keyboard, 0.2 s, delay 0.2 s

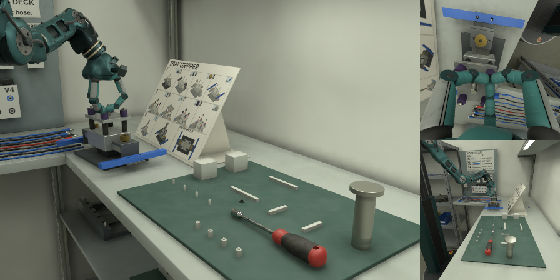R -288 216 1101, 0 100 0, -94 0 -33, 5, tips 0 -11 136, 10 6 136, -9 5 136. Base. Camera 361, 0 26 97, 100 0 0

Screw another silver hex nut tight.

> z7 index 1 1 0 middle -1 1 0
